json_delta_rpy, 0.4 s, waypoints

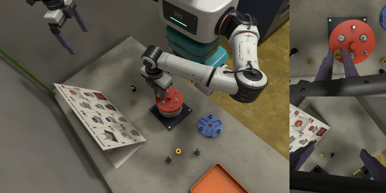R 541 -225 362, 0 0 -100, -82 -58 0, 128. L 416 135 151, 0 0 -100, -9 100 0, 23. Base. Camera 654 481 866, -22 -47 -86, -74 65 -16

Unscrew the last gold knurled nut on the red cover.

{"right": {"position": {"x": -0.1, "y": -0.1, "z": 0.1}}, "left": {"position": {"x": 0.0, "y": 0.2, "z": -0.2}, "rotation": {"roll": 0.0, "pitch": -0.1, "yaw": 50.8}, "grip": 0.00}}
